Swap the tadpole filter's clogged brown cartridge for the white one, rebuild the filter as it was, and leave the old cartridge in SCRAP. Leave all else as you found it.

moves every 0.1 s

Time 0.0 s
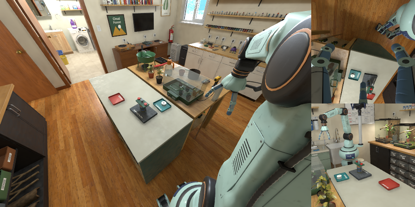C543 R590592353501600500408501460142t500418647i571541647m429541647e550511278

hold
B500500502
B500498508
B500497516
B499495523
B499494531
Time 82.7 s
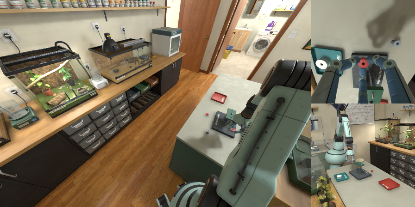C543 R635658348501600500457500590019t500483646i516509646m485508645e586535307

R493543472499522500500
R495544478499519500500
R497539486500513500500
R498531493500507500500
R499521498500503500500
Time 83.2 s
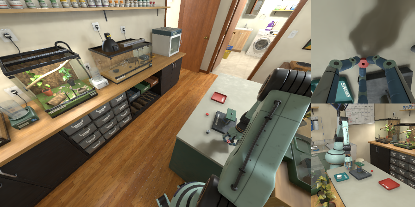C543 R632679339500600499482501598020t500483646i516509646m484508646e593543311

R500513500
R500506500
Ri483487489m517490490
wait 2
Rt500508496i491493495m509495495
Rt500501500i499500500m500500501
Rt500498500i502501500m498501500
Rt500496500i503502500m497502500
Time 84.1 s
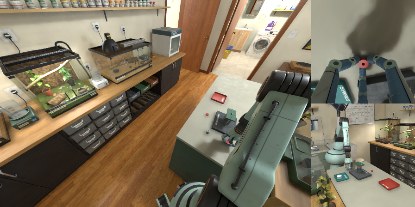C543 R633681340500600499482501598022t500482646i517510646m483508646e594545312

Rt500494500i505503500m495503500
Rt500494500i505503500m495504500
Ri503502500m497503500
Rm499502500
R500495500
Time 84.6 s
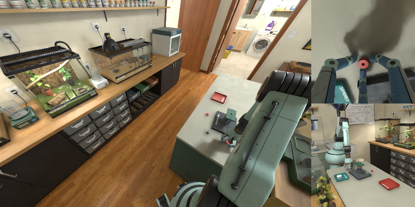C543 R632681339500600499482501598035t500475646i522513646m478512646e594545312

R500486500
R500475500
R500464500
R501455503500504500500t500487500i511506500m489507500
R502450507500509500500t500477500i520512500m479512500
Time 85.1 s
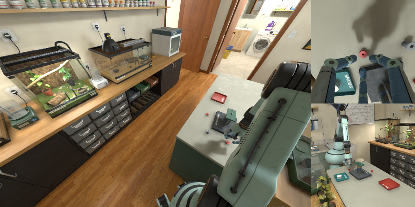C543 R633665340500600500484500599039t500472646i524514646m476514646e588536306

R504451515500515500500t500479500
R508453526499522500500i512507500m488507500
R511462536499526501500
R513473544500527501500
R514485549500527500500
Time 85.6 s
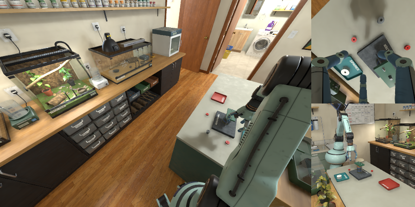C543 R637643355500600499525501597081t500451646i542524647m458524646e584533306

R515494551500526500500
R513501544500521500500
R509504532501515500500
R505503519501508500500
R502501507
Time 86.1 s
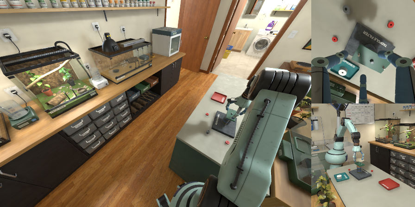C543 R643642375499600499556501583081t500451646i542524647m458525646e590546316

hold
hold
R501507500
R502513500
R502518500
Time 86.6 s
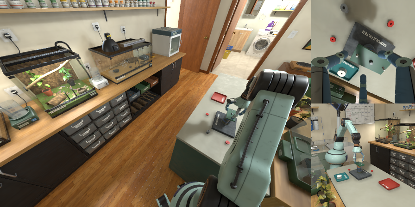C543 R644645376499600499556501583081t500451646i542524647m458525646e591548317

R501520500
R500517500
R500511500
R500505500
R500502500
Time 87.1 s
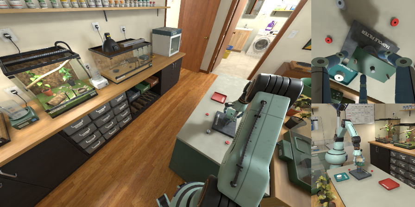C543 R644652376499600499556501583081t500451646i542524647m458525646e592551318

hold
Rt500505500i496497500m504497500
hold
Rt500505500i496497500m504497500
Rt500505500i496498500m504498500
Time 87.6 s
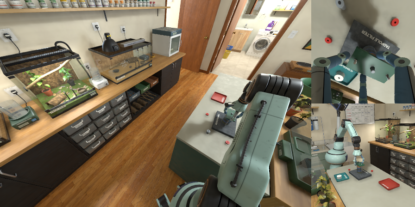C543 R644652376499600499556501583072t500456646i538522647m462522646e592551318

Rt500505500i495498500m504498500
Rt500505500i495498500m504498500
Rt500501500i499500500m504498500
Rt500502500i496498499
Rt500506499i492495498m508496499
Rt500507499i490494498m509495498
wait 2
R500492500
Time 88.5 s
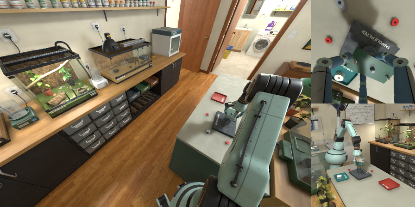C543 R644652376499600499556501583065t500460647i536520647m465520646e592551318

R500483500
R500475500
R500471498500499500500
R501474491500493500500
R503482480500484500500
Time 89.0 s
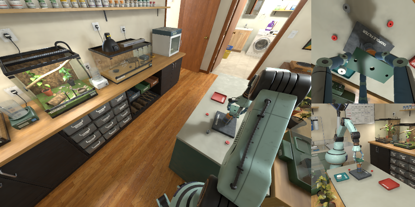C543 R644640374500600499552501585065t500460647i536520647m465520646e590545315

R506490465500473500500
R509498452500465500500
R509507449500463500500
R508514453500465500500
R506521468500475500500
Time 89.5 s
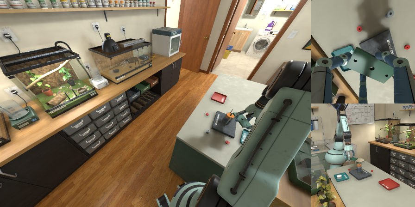C543 R648641351500600500495500600065t500460647i536520647m465520646e589534304

R503527483500487500500
R501536494499495500500
R500544499
R500548501
R500546500
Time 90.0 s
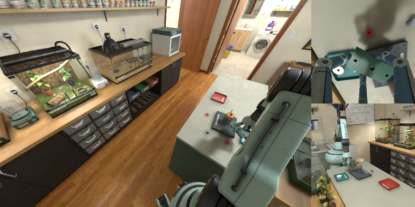C543 R649661346500600499482501598065t500460647i536520647m465520646e596542307

R500539500
R500529500
R500520500
R500513500
R500506500
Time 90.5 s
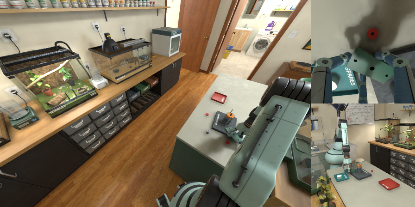C543 R649676346500600499482501598065t500460647i536520646m465520646e600550312

hold
hold
Rt500504499i493497499m506498499
Rt500502500i498499500m502499500
Rt500499500i501501500m499500500
Rt500497500i503502500m497501500
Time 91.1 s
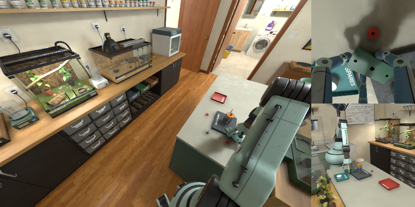C543 R649677346500600499482501598067t500459647i537521647m464520646e601550312

Rt500495500i504503500m496503500
Rt500491500i507504500m493505500
Rt500493500i504503500m495504500
Rt500496500m497502500
R500499500
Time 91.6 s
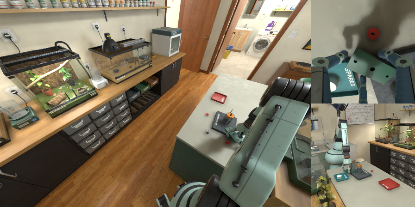C543 R649677346500600499482501598082t500451647i542524647m458524646e601551312

R500492500
R500483500
R500471500500501500500
R500462502500503500500t500505500i496498500m504498500
R499455506500512500500t500504500i495497500m505497500
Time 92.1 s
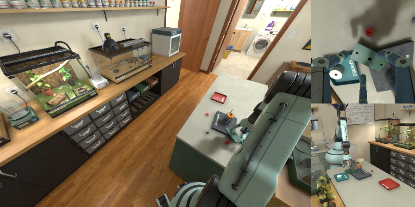C543 R649663347500600499487501599078t500453647i541524647m459524646e597544309

R499452511500522500500t500504500i496498500m504498500
R499455520500533500500t500503500i496498500m504498500
R499462530499541501500t500501500i499499500m501500500
R499471540499544501500
R498482545500544500500i501500500m499500500
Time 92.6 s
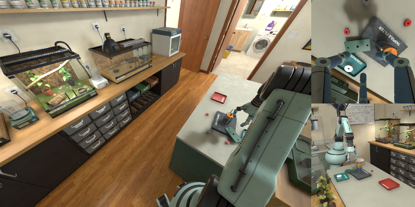C543 R648642362500600499553501585071t500456647i537521647m463522646e591540309

R497493547500543500500
R498500545500540500500
R499504536500530500500
R499505524501518500500
R499503511501508500500
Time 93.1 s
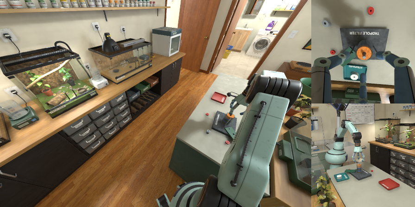C543 R648642381499600499590501544071t500456647i538521647m462522646e593552319

hold
hold
hold
R501509500
R501519500
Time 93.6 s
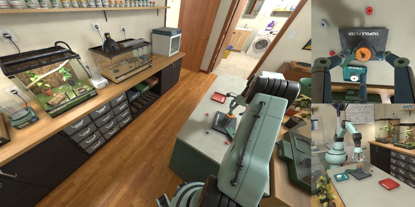C543 R648645381499600500590501544071t500456647i538521647m462522646e594553319

R500527500
R500530500500501500500t500505500i496498500m504498500
R500525500500503500500
R500518500500503500500t500505500i496498500m504498500
R500508500500500499500t500505500i495498500m504498500
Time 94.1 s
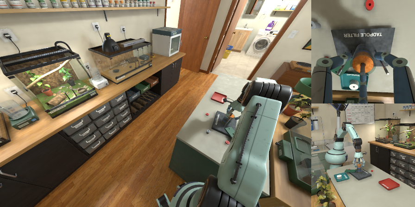C543 R648657381499600499591501541063t500461647i534520647m466520646e596559322

R500503500500498499500t500505500i495497500m504498500
R500500500500498500500t500505500m504498500
Rt500501500i499499500m504498500
Rm501499500
Rt500505499i494496499m505497499
R500498500t500510497i488493496m510494497
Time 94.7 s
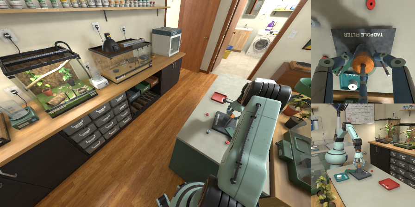C543 R648658381499600499590501543056t500464647i531518647m469518647e596559322

R500491500t500513496i484491494m514492495
R500482500
R500474500i486491495
R500467500
R500466500
